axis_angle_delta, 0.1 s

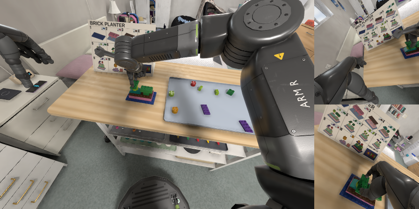R 611 2 103, 4 10 -99, 93 -36 0, 21, tips 15 21 125, 15 70 126, 6 44 66, -10 42 59, -22 41 53. L 497 261 262, 0 -1 -100, -100 0 0, 96, tips 15 12 123, 21 -106 124, 4 -106 125, -13 -107 122, -28 -104 102. Base. Head -11 40. Camera 167 -15 446, 62 -15 -77, -20 -98 4

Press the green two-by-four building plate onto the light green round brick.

right position: 0.2 0.0 -0.3; gripper: 0.6; thumb: 0.1 0.8 -0.1; index: 0.1 -0.7 -0.1; middle: 0.0 0.0 0.0; ring: 0.0 0.0 0.0; little: 0.1 0.0 -0.1
left position: 0.0 0.0 0.0
base: 0.0 0.0 0.0
head: 0.1 0.0
